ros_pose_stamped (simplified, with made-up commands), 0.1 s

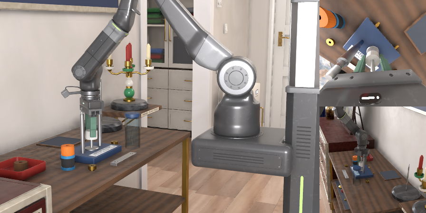R 592 37 86, 0 0 -100, 76 -65 0, 40. Base. Camera -297 1435 476, 40 -90 -18, -91 -41 0
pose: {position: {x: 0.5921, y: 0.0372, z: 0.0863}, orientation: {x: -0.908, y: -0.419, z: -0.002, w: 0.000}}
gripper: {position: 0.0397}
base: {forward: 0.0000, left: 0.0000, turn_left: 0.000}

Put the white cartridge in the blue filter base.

pose: {position: {x: 0.5912, y: 0.0374, z: 0.0666}, orientation: {x: -0.908, y: -0.419, z: -0.002, w: 0.001}}
gripper: {position: 0.0331}
base: {forward: -0.0001, left: -0.0001, turn_left: 0.000}
